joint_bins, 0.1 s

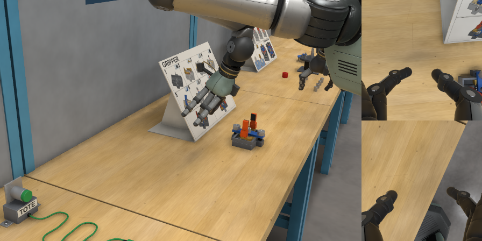R joints 108 41 -123 124 -72 -22 -73, 502 -248 144, 34 -17 -92, -45 -89 0, 82, tips 0 -51 145, 23 101 131, 0 49 147, -23 103 129. L joints 107 56 -121 144 -83 -29 -67, 402 301 155, 34 19 -92, 44 -90 -2, 32, tips 0 25 145, 23 -103 129, 0 -24 146, -23 -101 131. Torso joints 831. Base. Camera -632 969 619, 81 -45 -37, -47 -88 4

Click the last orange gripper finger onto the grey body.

128 128 128 128 128 128 128 167 128 128 128 128 128 128 128 128 128 128 128 128 128 128 128 128 128 128 128 65 128 128 128 128 128 128 128 128 128 128 128 128 128 128 128 128
